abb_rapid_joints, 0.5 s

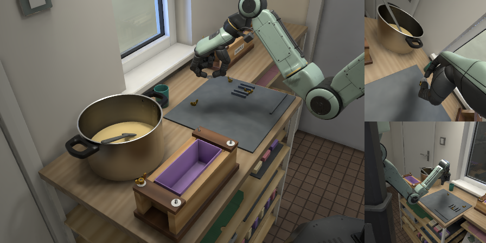R joints 57 25 108 22 -102 -27, 462 -432 154, 0 -1 -100, 94 -34 0, 6, tips 22 37 129, 24 72 131, 8 53 78, -13 51 69. Torso joints 582. Base. Camera 757 498 703, -17 -78 -60, -97 24 -4
MoveAbsJ [57.5,25.4,108.1,21.8,-101.5,-27.3], vmax, fine, tool0;
g_MoveTo 5.7;
Set_thumb [22.3,37.5,128.9];
Set_index [24.1,71.7,131.0];
Set_middle [8.3,52.9,78.5];
Set_ring [-13.5,50.7,69.5];
Set_torso [582.4];
Set_base [0.0,0.0,0.0];

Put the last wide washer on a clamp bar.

MoveAbsJ [44.1,19.9,117.6,14.8,-102.6,-16.8], vmax, fine, tool0;
g_MoveTo 0.0;
Set_thumb [23.1,41.8,127.5];
Set_index [24.9,67.1,129.0];
Set_middle [8.2,52.9,78.4];
Set_ring [-13.5,50.9,70.1];
